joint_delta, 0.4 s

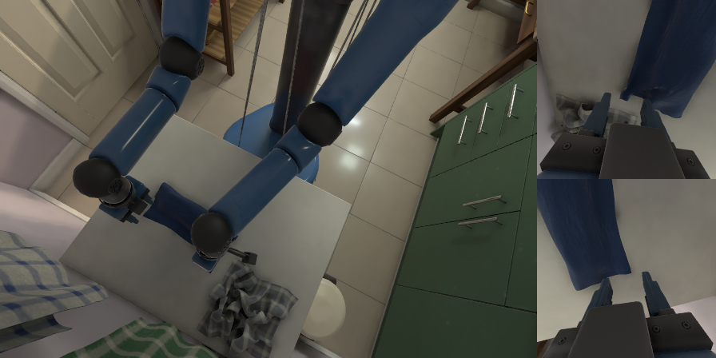R joints -4 29 69 0 -93 -83, 631 -176 832, 10 0 -99, 99 -5 10, 50. L joints -16 32 64 -4 -84 -77, 649 63 829, 22 0 -98, -97 6 -22, 50. Torso joints 678. Base. Camera 605 140 1521, -30 -6 -95, -45 89 8

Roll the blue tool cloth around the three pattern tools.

R496453579496453515516 L502477549514431489519 B500500500
